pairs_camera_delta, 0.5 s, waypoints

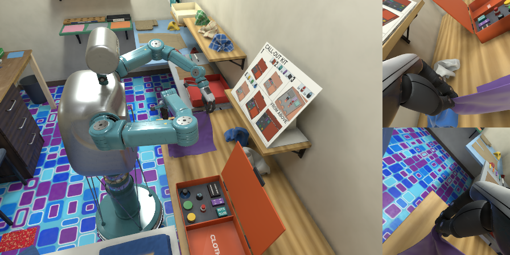R -142 -54 1298, 1 77 64, -28 -61 74, 0, tips 16 46 124, 21 53 126, 4 45 123. L 94 -90 1338, 3 82 57, -60 -44 67, 0, tips 11 -44 123, 21 -48 125, 2 -49 127. Base. Camera 1012, 0 -75 -66

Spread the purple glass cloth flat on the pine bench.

R: position x=-11 y=+0 z=+64 rotation rx=+1.4 ry=-0.4 rz=-0.1 thumb thumb_x=+3 thumb_y=+27 thumb_z=-13 index index_x=-2 index_y=-22 index_z=-10 middle middle_x=+1 middle_y=-5 middle_z=-3 | L: position x=-12 y=+0 z=+64 rotation rx=+0.3 ry=+0.8 rz=+0.8 thumb thumb_x=+8 thumb_y=-26 thumb_z=-13 index index_x=-2 index_y=+19 index_z=-10 middle middle_x=+3 middle_y=+11 middle_z=-8 | base forward=+0 left=+0 turn_left=+0.0
